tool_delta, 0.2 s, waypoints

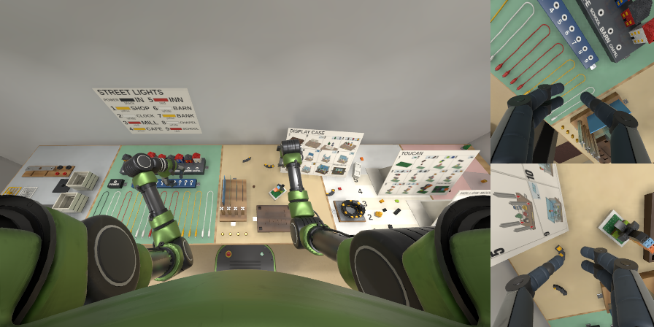R 213 807 497, 0 100 0, -17 0 -98, 25, tips 0 -22 146, 12 21 146, -12 20 147. L -337 739 350, 1 100 0, 67 0 74, 24, tips 0 21 146, 12 -20 147, -12 -20 147. Base. Head 0 59. Camera 960, 0 86 51, 100 0 0

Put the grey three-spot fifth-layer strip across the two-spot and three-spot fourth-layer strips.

R501500500500500500499t500500499i500500500m500500500 L499500500500500500501t500499500i500501500m500500500 B506532499
